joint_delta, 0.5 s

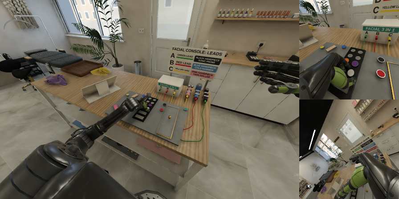R joints 49 29 -1 125 -104 71 -97, 429 -95 462, -2 99 -10, 99 3 10, 96, tips 15 -12 123, 21 106 124, 4 106 125, -13 107 122, -28 104 102. L joints 16 42 -16 107 19 -69 81, 545 324 40, 37 -34 -86, -69 -72 -1, 20, tips 16 -22 124, 15 -70 126, 7 -44 74, -10 -40 66, -21 -39 59. Torso joints 443. Base. Camera 95 43 571, 66 38 -65, 50 -87 0

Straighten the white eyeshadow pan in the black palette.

R500500500499500500500500 L499499499498497502500480t500489498i501511498m500500498r500499498l500500498 B500500500
